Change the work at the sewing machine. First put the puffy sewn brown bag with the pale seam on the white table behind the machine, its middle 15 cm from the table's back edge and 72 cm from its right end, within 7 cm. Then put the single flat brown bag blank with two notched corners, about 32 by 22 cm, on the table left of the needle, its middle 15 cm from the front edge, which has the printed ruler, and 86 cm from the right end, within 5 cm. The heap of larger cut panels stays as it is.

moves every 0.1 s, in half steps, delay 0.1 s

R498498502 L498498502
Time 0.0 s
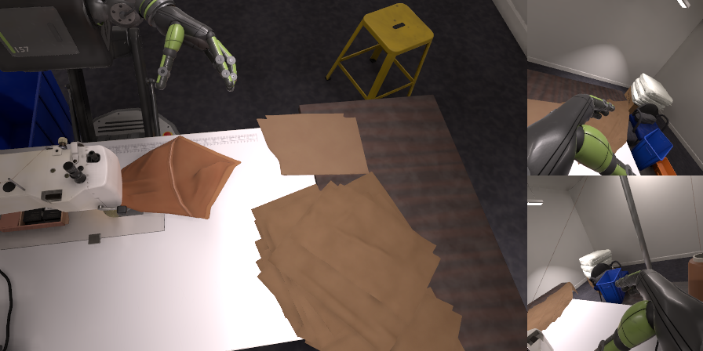C565 R364666291589545511524475406096t515488623i521606624m504606625r487607622l472604602e286695363 L481620351508539408400499491096t515512623i521394624m504394625r487393622l472396602e499621448

Lm500502500
Li498500500m500519499r500511501l500502501
Li496500500m500544485r500542494l502524507
Li495500500m502555462r502564467l506554496
R500498502 Lm502542456r503551448l507561468
Li498500500m502518468r502524456l505539455
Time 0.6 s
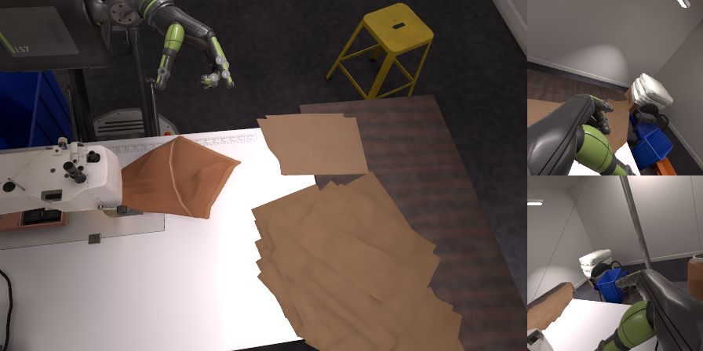C565 R364666291589545511524475406096t515488623i521606624m504606625r487607622l472604602e286694363 L481620351508539408400499491076t515512623i517395624m505447600r488449603l476437606e499621448

Lr501504479l501511465
Lm500501494l500499483
Lt500499500i500501500m500500496r500499495
L497504503500504498500t500489501i500511501l501500497
L497516505502510498500t500486501i500512501
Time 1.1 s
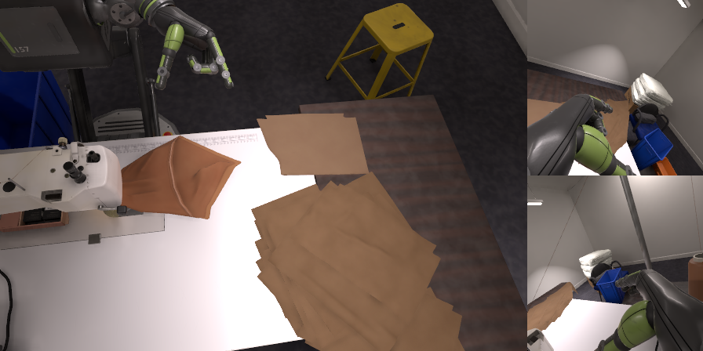C565 R364666291589545511524475406096t515488623i521606624m504606625r487607622l472604602e286695363 L481620351508539408400500491070t515511623i516396624m506456575r490460568l478461561e499621448

L496532509505518497500t500487501i500511501r500500499
L493548513508526493500t500486501i500514501m500500498r500500498l500500498
L489558514510530494500t500496500i500505500m500500499r500500499l500500499
L487562513512534492500t500483500i500516500m500500498r500500499l500500499
L487564513512536492500t500502500i500497500m500500501r500500501l500500501
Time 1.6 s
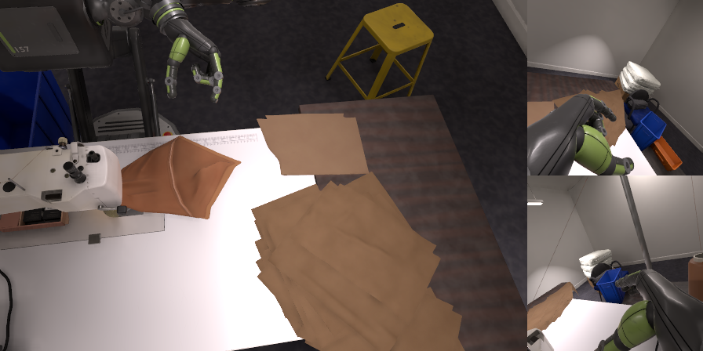C565 R365666291589545511524475406096t515488623i521606624m504606625r487607622l472604602e287695363 L479634355488547412401504515040t515491625i516416626m506456573r490460565l479461559e506652446

L487564513510536492500e477666466
L487564513512534492500e467638484
L486564515512534492500e460616497
L486564515512534492500
L487566513510534492500
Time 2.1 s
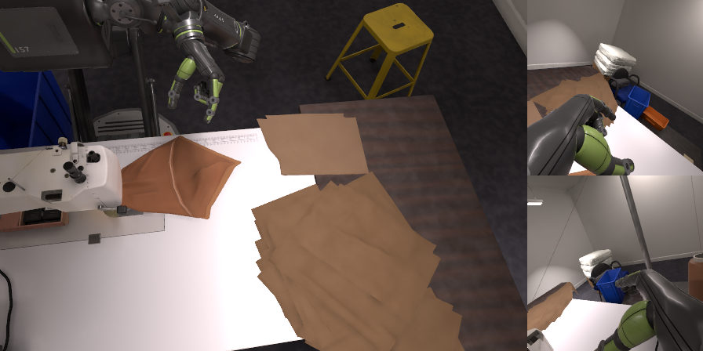C565 R364666291589545511524475406096t515488623i521606624m504606625r487607622l472604602e286695363 L475653358465557426412507547045t515494625i516412626m506456574r490460566l479461560e497689442

L487564513510534492500
L487564513512534492500
L487564512512536492500
L487564512512536492500
L487564512512534492500
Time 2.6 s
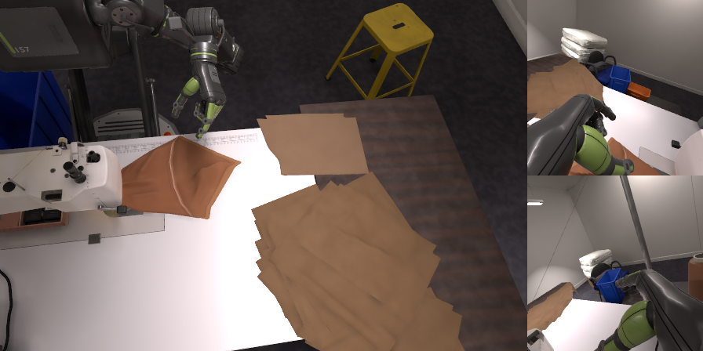C565 R364666291589545511524475406096t515488623i521606624m504606625r487607622l472604602e286695363 L471669362449565444430506571045t515494625i516412626m506456574r490460566l479461560e487703446

L485564513512534492500
L485564511510534492500
L487560512510532492500
L488550510510526494500
L490536506507520495500
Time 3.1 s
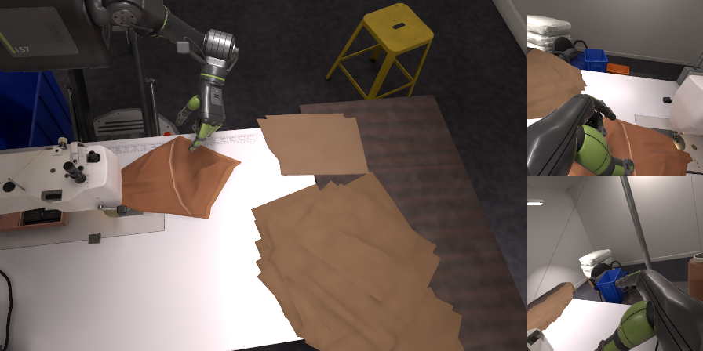C565 R364666291589545511524475406096t515488623i521606624m504606625r487607622l472604602e287695363 L467688366440574470457501590045t515494625i516412626m506456574r490460566l479461560e480709454

L495520505503512497500
L497508503
hold
hold
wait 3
L498494502
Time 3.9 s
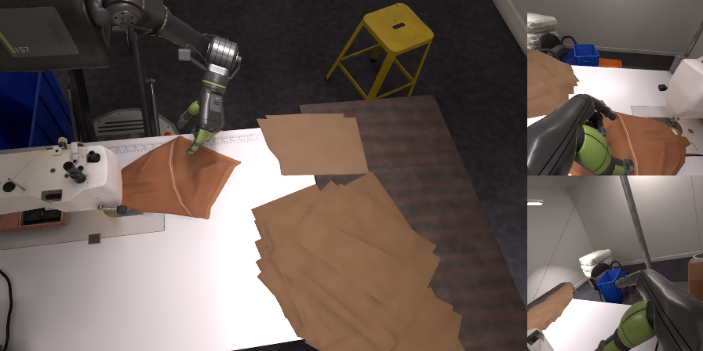C565 R364666291589545511524475406096t515488623i521606624m504606625r487607622l472604602e287695363 L467691367440575474462501592045t515494625i516412626m506456574r490460566l479461560e479710454

hold
hold
L498500500
L489510495
L478524489
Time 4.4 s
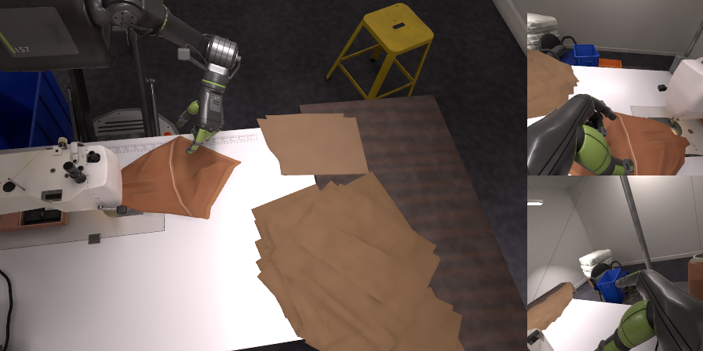C565 R364666291589545511524475406096t515488623i521606624m504606625r487607622l472604602e287695363 L466692366440575474462501592045t515494625i516412626m506456574r490460566l479461560e479710454

L463540482502500498500
L452556475
L445564471501500496500
L443568471
L446564474
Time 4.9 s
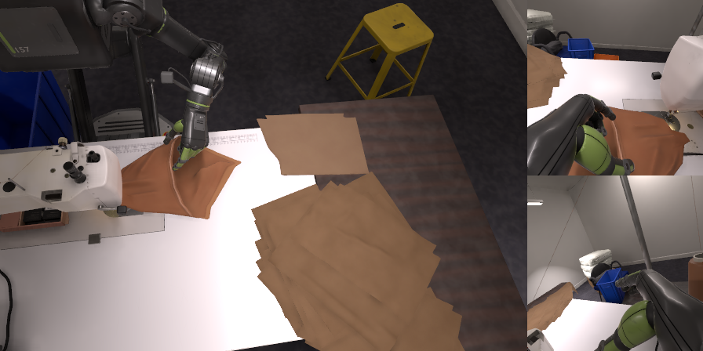C565 R364666291589545511524475406096t515488623i521606624m504606625r487607622l472604602e286695363 L454707359441577476462500592045t515494625i516412626m506456574r490460566l479461560e471716455

L454556477500500498500
L467544482
L480532489
L489528495
L493528496
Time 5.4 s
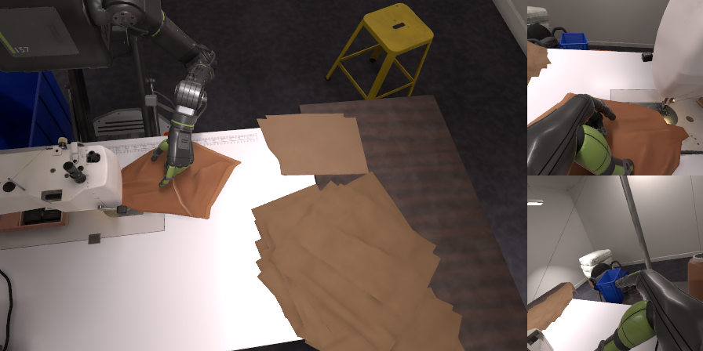C565 R364666291589545511524475406096t515488623i521606624m504606625r487607622l472604602e286695363 L446719355442578476462500592045t515494625i516412626m506456574r490460566l479461560e464720456

L495526497
L495524497
L496514499
L498506502t499494500i500506500m500500499r500500499l500500499
Lt498484499i500516499m500500497r500500497l500500497
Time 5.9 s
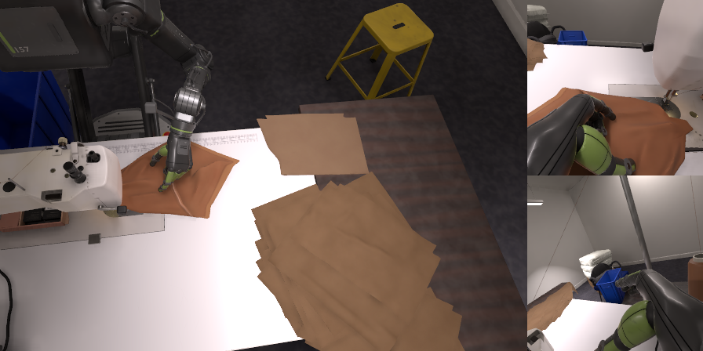C565 R364666291589545511524475406096t515488623i521606624m504606625r487607622l472604602e287695363 L445724354441577476462500592045t518494625i516413626m506456574r490460566l478461560e462721457

Lt499476498i501524498l501500497
Lt498480498i501518498m500500497r500500497
R500498500 Lt498487498i500513498m500500497r500500497l501499498
Lt498496499i500510498m500500497l501499498
Lt498500500i499506499m500500497r500500497l500500498
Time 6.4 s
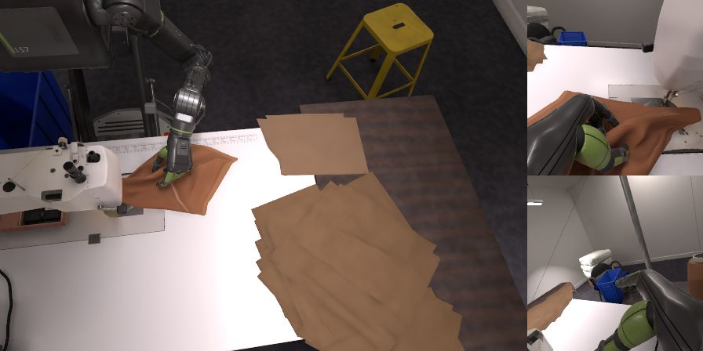C565 R364666291589545511524475406096t515488623i521606624m504606625r487607622l472604602e286695363 L445724354442577475462501592012t518472623i517434624m506456569r490460561l479460555e462721457

Lm500500497r500500497l500500498
Lt498497500i499504500r500499498
Lt498494499i500506499m501500500r500499500
Lt498493499i500508499m500500502r500499501l500500501
Lt499492498i501508498r500499502
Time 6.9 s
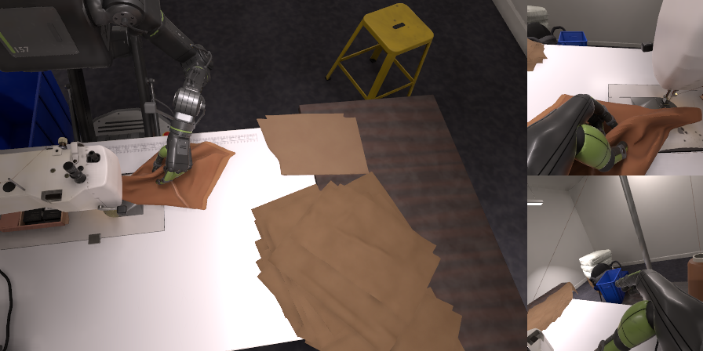C565 R364666291589545511524475406096t515488623i521606624m504606625r487607622l472604602e287695363 L445724354442577476462500592005t517468622i517439623m507456567r490459560l479460554e462721457

Lt499492498i501507498
Lt499492498i501507498
Lt499493498i500507498
Lt499493498i500508498
Lt499491497i501509497
Lt500489497i502510497r500500499
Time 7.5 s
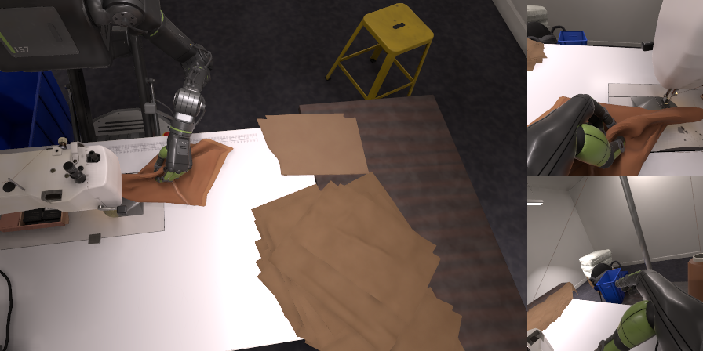C565 R364666291589545511524475406096t515488623i521606624m504606625r487607622l472604602e287695363 L444724354442577476462500592000t517462621i517445622m506456568r490458561l478460555e462721457

Lt500488496i502512496
Lt500486496i502513495m500500499
Lt500484495i502515494
Lt501483494i503517493
Lt500482492i503518492l500500499
Lt500480491i502520490m500500499r500500499
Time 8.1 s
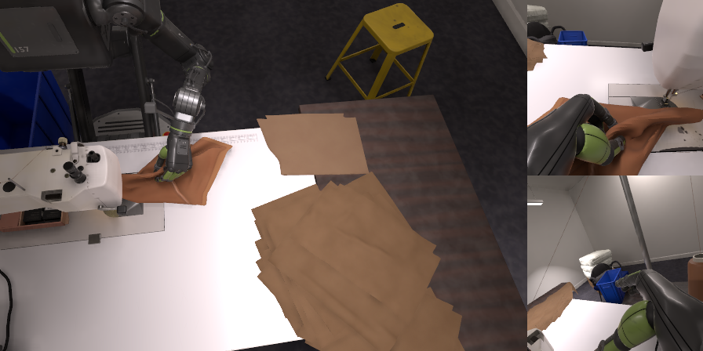C565 R364666291589545511524475406096t515488623i521606624m504606625r487607622l472604602e287695363 L445724354442578476462500592000t519461623i521445624m506456567r490458560l478460554e462721457

Lt499479491i499521490
Lt499478490i500522489
Lt500476489i502524488m500500499
Lt501475488i503525487r499499499
Lt502474488l501499499
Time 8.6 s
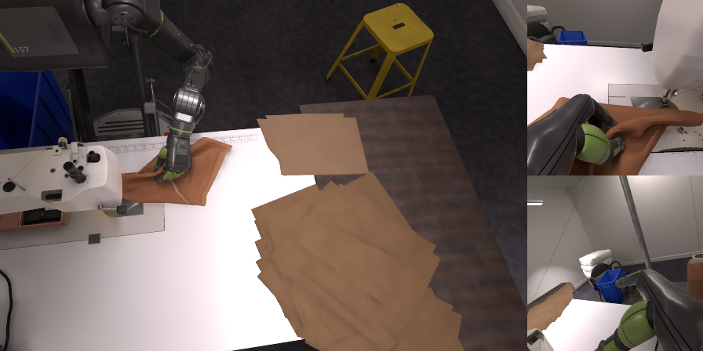C565 R364666291589545511524475406096t515488623i521606624m504606625r487607622l472604602e286695363 L444724354441577476462500592000t517461623i517445624m506456566r490458559l478460554e462721457

L503494503t502473487i505527486
L505478503t502472486i505528485m500500499r500500499
L514456503t502470485i505529484l500500499
L526442504t502475489i505524488m500499498r500499498
L539432507t501483494i503517493m500499498r500499498l500499498e540480476
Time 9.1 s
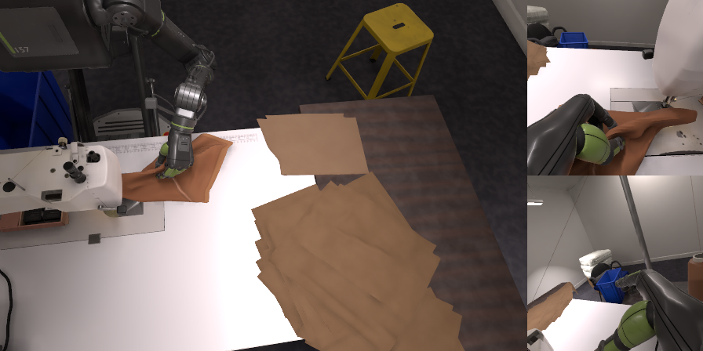C565 R364666291589545511524475406096t515488623i521606624m504606625r487607622l472604602e287695363 L448716355442578476462500592000t516461623i516446624m506456565r490458558l478459552e467719454

L553428510t501482493m500499498r500499498e544474477
L554436508i503518492
L543452508
L525470506
L510486502
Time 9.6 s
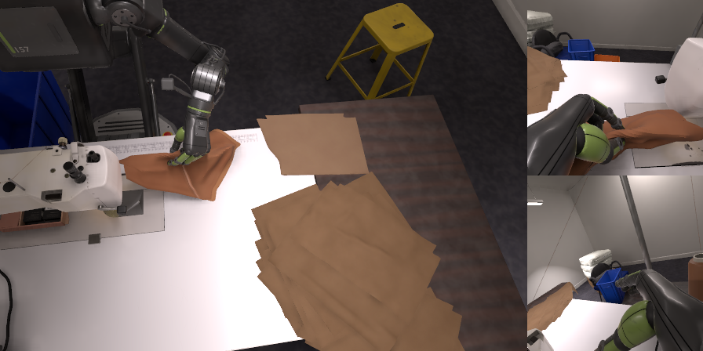C565 R364666291589545511524475406096t515488623i521606624m504606625r487607622l472604602e287694363 L459703356442577476462500592000t515460623i525448624m506455563r490457556l478458551e475714450

Li494514493
hold
Li497514493
Lt510486495i503516493
hold
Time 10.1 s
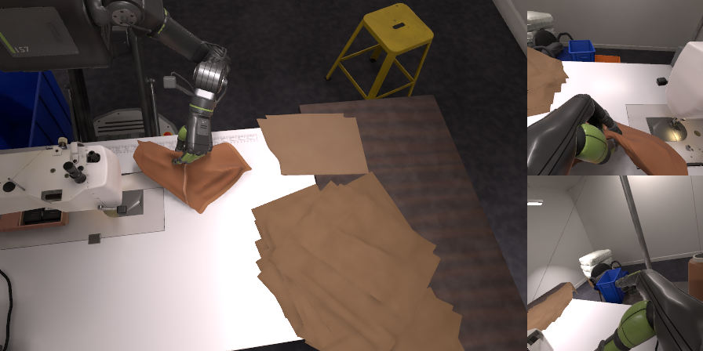C565 R364666291589545511524475406096t515488623i521606624m504606625r487607622l472604602e286694363 L460702356442577476462500592000t507457621i518448624m506455563r490457556l478458551e476713450

hold
Lt509485495
hold
hold
Li499516492
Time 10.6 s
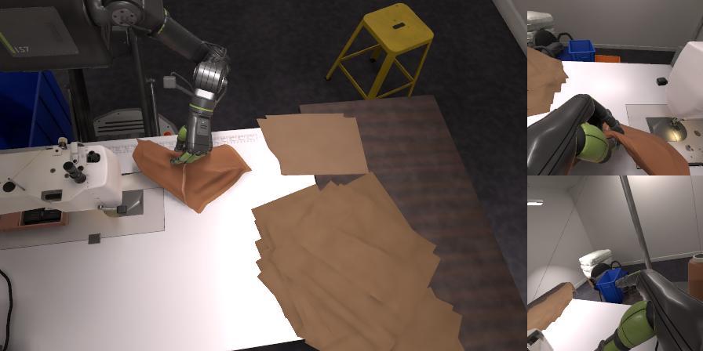C565 R364666291589545511524475406096t515488623i521606624m504606625r487607622l472604602e286694363 L460702356442577476462500592000t509457622i521449624m506455563r490457556l478458551e476713450

Lt508485494
hold
hold
L510488492
L523476480
L538464465
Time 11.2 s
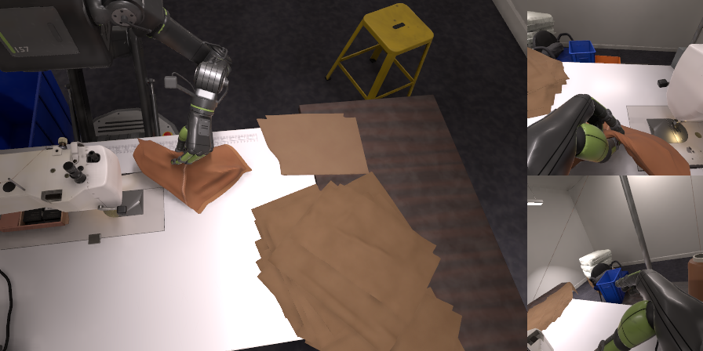C565 R364666291589545511524475406096t515488623i521606624m504606625r487607622l472604602e287694363 L461700355441577476462500592000t509457622i521449624m506455563r490457556l478458551e477713449

L549454454
L552452440
L547456426498496500500
L535468416498492500500t508483493i499518491
L523480407498490500500t509479490i500522488
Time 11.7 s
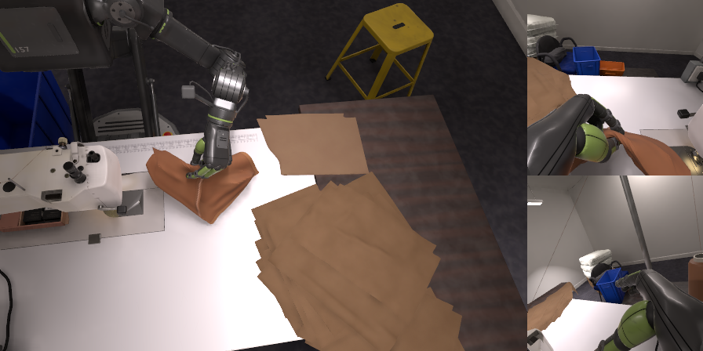C565 R365666291589545511524475406096t515488623i521606624m504606625r487607622l472604602e287694363 L474690339442577475461500592000t509457622i521449624m506455563r490457556l478458551e488702434

L509490402498488502500t510475487i502526485
L504496400498488502500t512471484i505530481
L502498398498488502500t513467482i507533478
L500500398498488502500t515464478i508536474
L496502399496488501500t516466480i507532477
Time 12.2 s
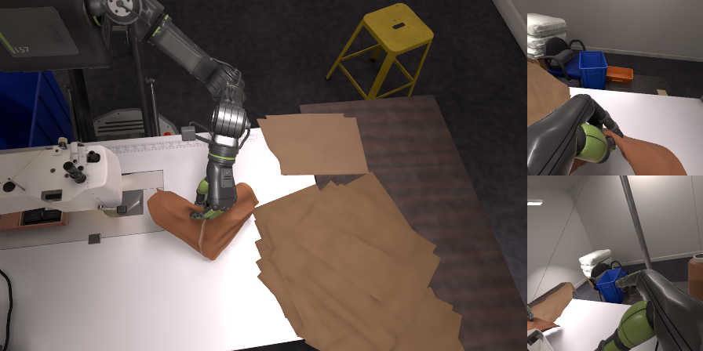C565 R364666291589545511524475406096t515488623i521606624m504606625r487607622l472604602e286694363 L477688312443576469452499588000t502451618i519459619m506455563r490457556l478458551e488696413

L489506401496488501500t517474484i504519486
L473518408497488503500i503515489
L457532419497490503500
L438546437i504515488
L424554456496496501500t517477487
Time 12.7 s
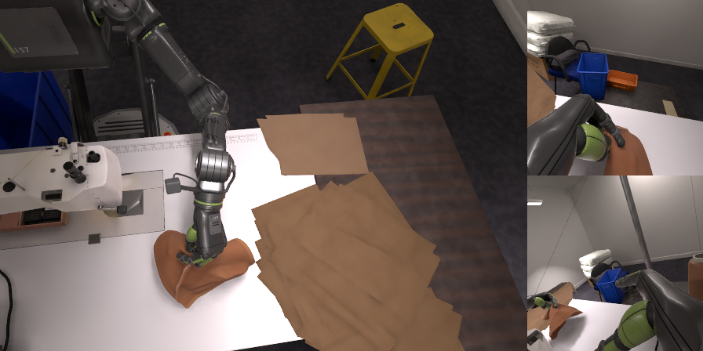C565 R364666291589545511524475406096t515488623i521606624m504606625r487607622l472604602e286695363 L470695286444574463444500583000t502444615i520467615m506454563r490457556l478458551e476694392

L417560467t517479488
L419558476498500502500t515485493i502509494m500501500
L427556480t514492498i500502499m500500498r500499498l500499499
L436556482500500502500t513500503i499495504
L456552486m500500499r500500499
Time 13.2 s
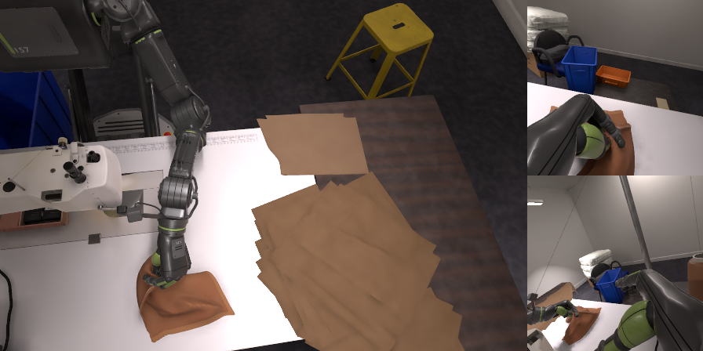C565 R364666291589545511524475406096t515488623i521606624m504606625r487607622l472604602e286695363 L451709279443573461444500583000t503443615i520467615m506454562r490456555l478457550e466701390

L473550492498500502500m500501500l500501501
L487544495m500502501r500501501
L492538498
L496522501
Lt515495499i500498501l501500500
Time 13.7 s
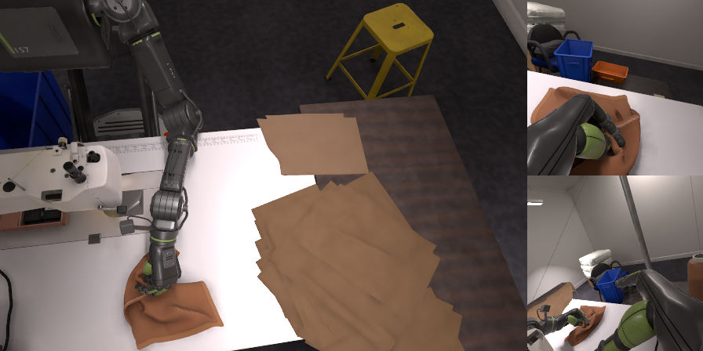C565 R364666291589545511524475406096t515488623i521606624m504606625r487607622l472604602e286695363 L446722277443572461444500583000t502447617i520466617m506455562r490457556l478458551e460706390

Lt515492498i501500500
Lt515488495i501504497
Lt516484493i502508495
Lt516483492i502508494
Lt513493498i500498501m500500502r500501502l500501501
Lt508514504i497478507m500501507r500502507l501502505
Lt511529507i495464509m500501507r500502506l500501506
Lt511533507i495460509m500501510l501502507
Lt517532506i496464505m500500507r500500502
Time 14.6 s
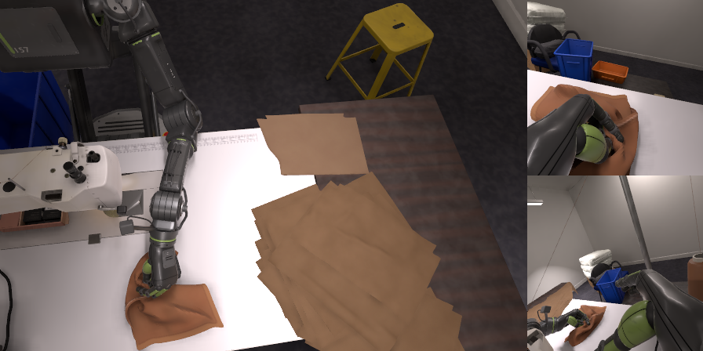C565 R364666291589545511524475406096t515488623i521606624m504606625r487607622l472604602e286695363 L446722277443572461444501583000t505461621i517446622m506456569r490459562l478460556e460706391

Lt513522502i498476501m500501504r500500502
Lt509515501i498484500m500500501r500500502l500500501
Li499491500r500500502
Lt498485499i501509500m500500499
Lt497465492i503529495m500500497r500500499l500499498
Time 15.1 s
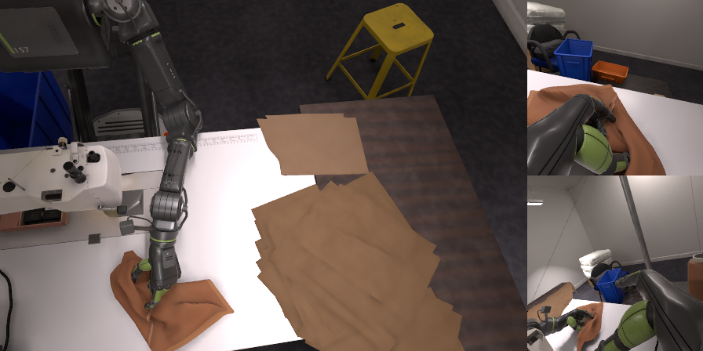C565 R364666291589545511524475406096t515488623i521606624m504606625r487607622l472604602e286695363 L446722277443572461444501583036t521487625i515416625m506456574r490459564l479461559e460706391

Lt500451483i506543487r500500497l501500497
Lt502460481i505538484m500500497l501499497
Lt501479491i504520492m500500497r500500497l501499497
Lt499487496i502513496m500500497r500500497
L505490503t499491497i502510497r500500498l500500499
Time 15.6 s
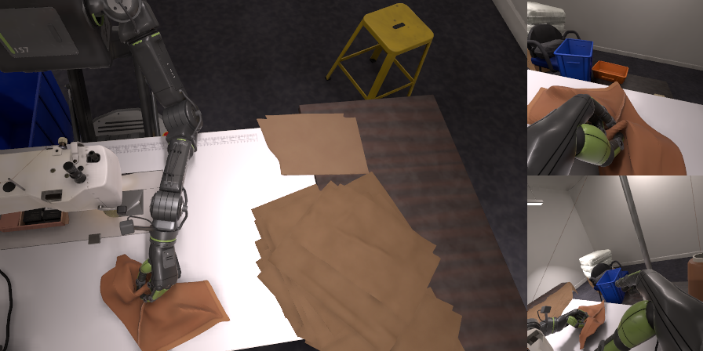C565 R364666291589545511524475406096t515488623i521606624m504606625r487607622l472604602e286695363 L446722277443572461444500583000t519456620i516441622m506456569r490459561l479460555e460706391

L514476509t497510503i500495502m500500502r500500502l501500501
L529456519t497532505i499477503m500501504r500502503l500501504
L543434528t497539504i499471503r500502503
L555428539i499476501m500500502r500500502l500501503
L564434551m500499503r500500502l500500502
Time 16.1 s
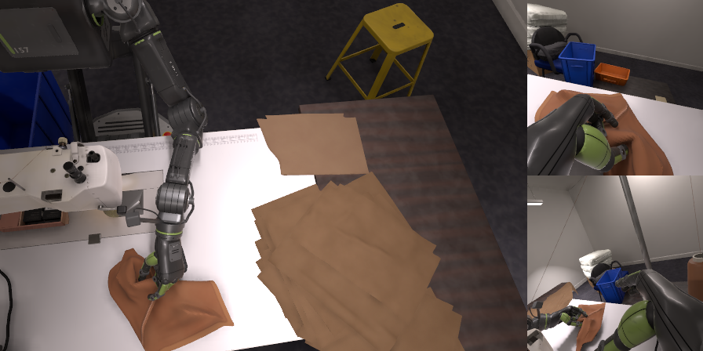C565 R364666291589545511524475406096t515488623i521606624m504606625r487607622l472604602e286695363 L453712281443572460443501582035t515487625i515416626m506457572r490461563l479461558e467704393

L570454565i500497499m500499502
L571472575r500500502
L573486580r500499501
L570492581
L570492581502500500500
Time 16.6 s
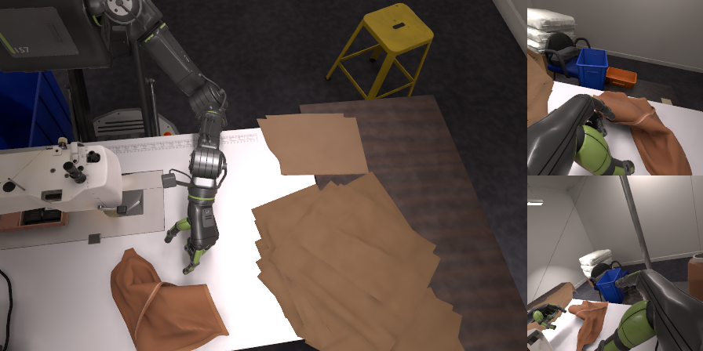C565 R364666291589545511524475406096t515488623i521606624m504606625r487607622l472604602e286695363 L472703300443572460443501582048t515496624i515411625m506456574r491460566l479461560e480703410

L570492581
L572492582
L572494582500500500500
L570496581500498500500
L571498579502496498500
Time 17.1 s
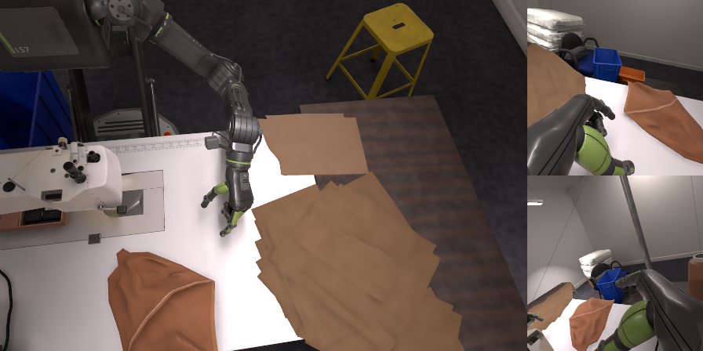C565 R364666291589545511524475406096t515488623i521606624m504606625r487607622l472604602e286695363 L491701321443572460443500582048t515496624i515411625m506456574r491460566l479461560e489700430

L571498579
L573498580502496498500
L573500580502496498500
L571500579503494497500
L571500579503494497500
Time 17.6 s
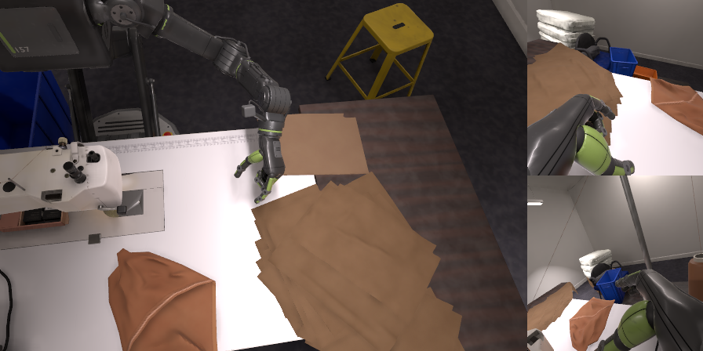C565 R364666291589545511524475406096t515488623i521606624m504606625r487607622l472604602e286695363 L511702343446573459440500580048t515496624i515411625m506456574r491460566l479461560e491698445

L573502580503494497500
L573502580503494497500
L571504579503494497500
L571504579502494498500
L571502579503492497500
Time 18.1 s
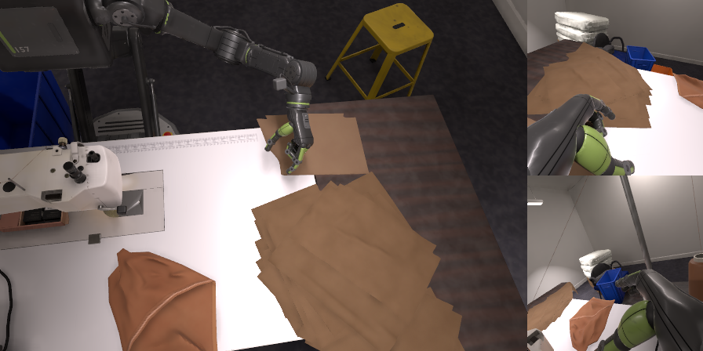C565 R365666291589545511524475406096t515488623i521606624m504606625r487607622l472604602e286695363 L531703364450575457435500576048t515496624i515411625m506456574r491460566l479461560e491697453

L571502577503492497500
L569502575503494497500
L558502564502496498500
L541500546502496498500
L525498528
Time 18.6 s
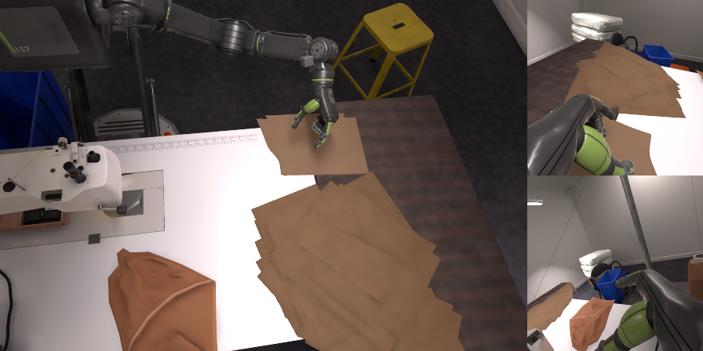C565 R365666291589545511524475406096t515488623i521606624m504606625r487607622l472604602e286695363 L549704383454577456431500572048t515496624i515411625m506456574r491460566l479461560e493693456

L508498512500498498500
hold
hold
hold
L498514498
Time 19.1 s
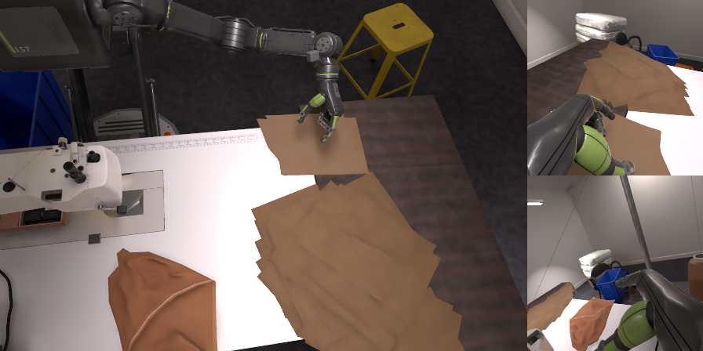C565 R364666291589545511524475406096t515488623i521606624m504606625r487607622l472604602e286695363 L551704385455577456430500571048t515496624i515411625m506456574r491460566l479461560e493692456

L497530493
L498546489
L497552487
L496546491
L493534494
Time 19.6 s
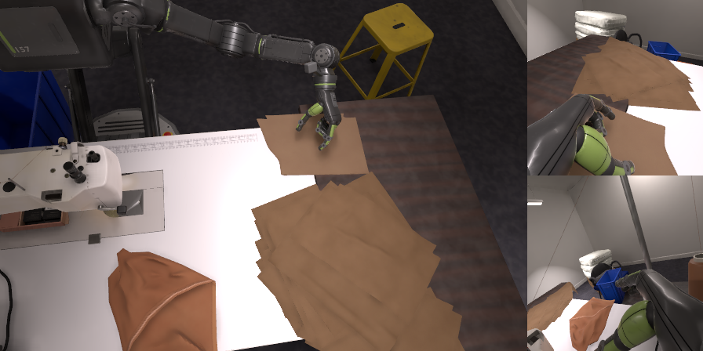C565 R365666291589545511524475406096t515488623i521606624m504606625r487607622l472604602e286695363 L551715383455577456430500572048t515496624i515411625m506456574r491460566l479461560e491696454

L493528494
L493528496
L493524496
L493522496
L494512499
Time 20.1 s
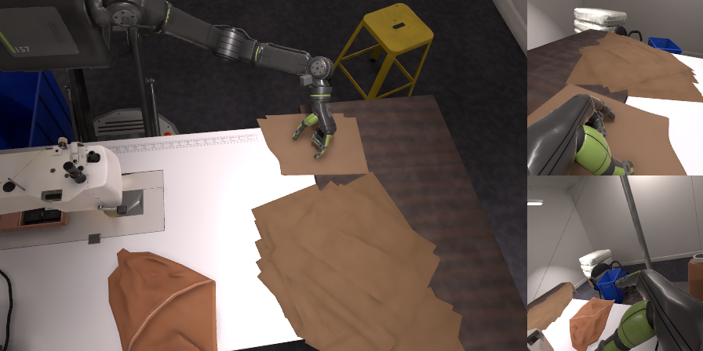C565 R364666291589545511524475406096t515488623i521606624m504606625r487607622l472604602e286695363 L550723382455577456430500571048t515496624i515411625m506456574r491460566l479461560e489699454

L496510501
Lt497499500
Lt496499500i499501501
L494508501t495499500
L482506498
L465506492t495499500i499501500
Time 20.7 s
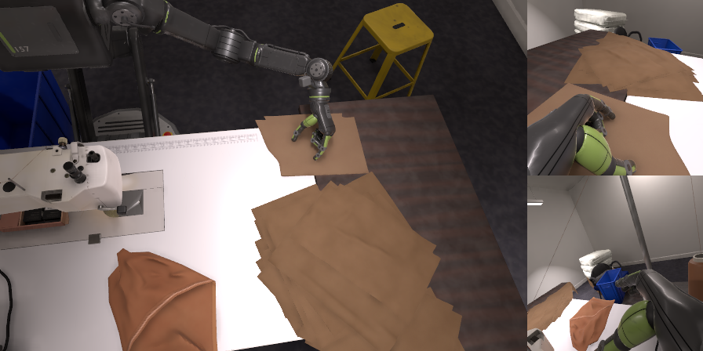C565 R364666291589545511524475406096t515488623i521606624m504606625r487607622l472604602e286695363 L549723381455577455430501571047t517496624i515410626m506456574r491460566l479461560e488700454

L443506487502498500500t497497500i499502500l500500499
L426506484502496500500t498498500i500502500m500500498r499500498l500500498
L414506481502496500500m500500497
L408506480500496500500t498498500i500502500r500499498l500500498
L404506479500496502500m500500498
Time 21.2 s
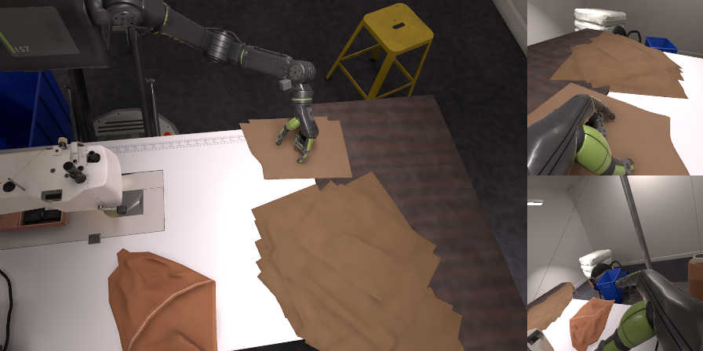C565 R364666291589545511524475406096t515488623i521606624m504606625r487607622l472604602e287694363 L535723378457578455428501570045t517493625i515411626m506456572r490460564l479461558e480707459

L404506479t498499500
L406506479502498500500
L407506477502496500500m500500501
L407506475
L410506474500498502500r500500501l500500501
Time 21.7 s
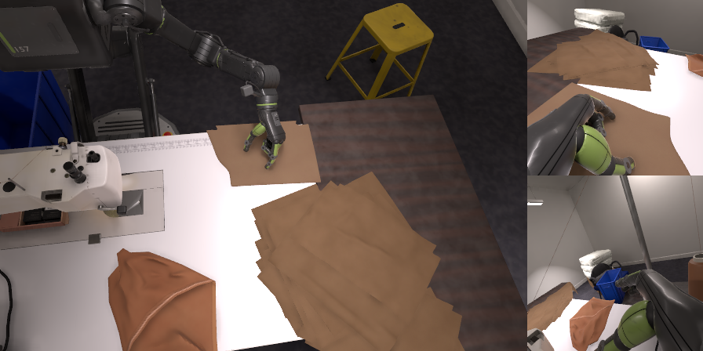C565 R364666291589545511524475406096t515488623i521606624m504606625r487607622l472604602e287694363 L509723371459578453425501566043t517492625i516411626m506456571r490459563l479461557e465717464

L414506471500498502500m500500501
L421506470502498500500
L423506469502498500500
L425506467
L428506466t497501500
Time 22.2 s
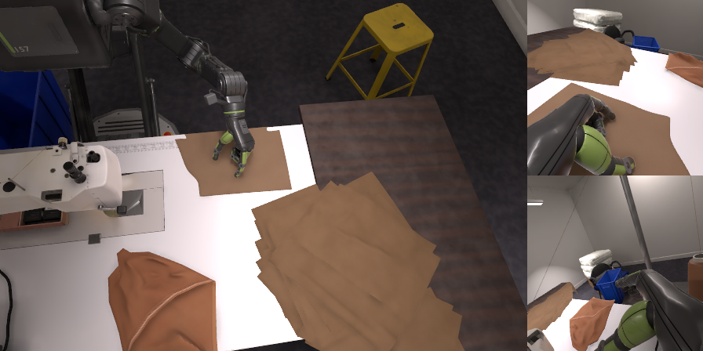C565 R364666291589545511524475406096t515488623i521606624m504606625r487607622l472604602e287694363 L490723364460578452424501565043t518492625i516411626m506456572r490459564l478461558e458721463

L428506464502498500500
L430506464
L434506465
L447506472
L461506481
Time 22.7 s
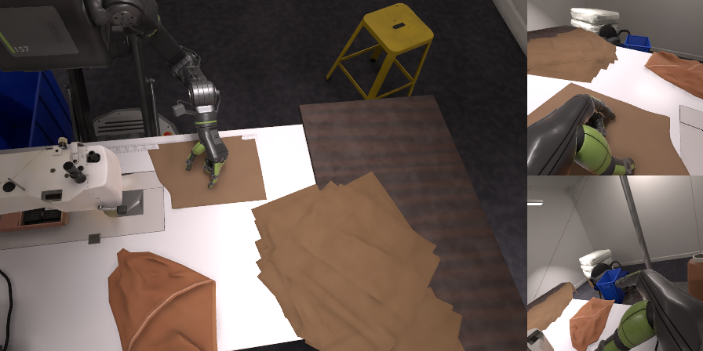C565 R364666291589545511524475406096t515488623i521606624m504606625r487607622l472604602e287694363 L472723354460578451423501564044t517493625i516411626m506456572r490459564l478461558e451726456

L477506491m500500501
hold
hold
hold
L502490502
